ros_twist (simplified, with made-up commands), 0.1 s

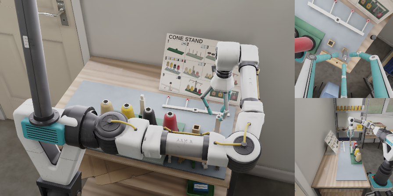R 426 -508 137, 0 0 -100, -1 -100 0, 40, tips 0 -26 199, 23 14 199, -23 13 200. Base. Camera -555 -522 1103, 70 22 -68, 26 -96 -4

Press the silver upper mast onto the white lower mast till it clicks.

twist: {linear: {x: 0.005, y: 0.000, z: -0.053}, angular: {x: 0.00, y: 0.00, z: 0.00}}
gripper: {position: 0.040}
thumb: {thumb_x: 0.000, thumb_y: 0.000, thumb_z: 0.000}
index: {index_x: 0.000, index_y: 0.000, index_z: 0.000}
middle: {middle_x: 0.000, middle_y: 0.000, middle_z: 0.000}
cmd_vel: {linear: {x: 0.000, y: 0.000}, angular: {z: 0.00}}
